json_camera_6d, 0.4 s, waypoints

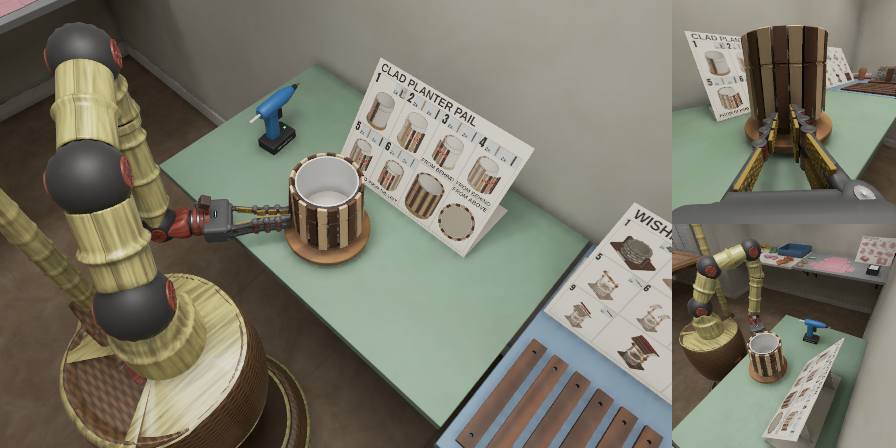R -126 -18 1129, 99 -7 10, 11 83 -54, 18. Base. Camera 1001, 0 -55 -83
{"arm": {"position": [-0.126, -0.018, 1.129], "rotation": [0.041, -0.550, -0.834, 0.111, 0.832, -0.543], "gripper": 0.018}, "base": [0.000, 0.000, 0.000]}

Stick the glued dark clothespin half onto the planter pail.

{"arm": {"position": [-0.123, -0.019, 1.129], "rotation": [0.033, -0.555, -0.831, 0.102, 0.829, -0.550], "gripper": 0.016}, "base": [0.000, 0.000, 0.000]}
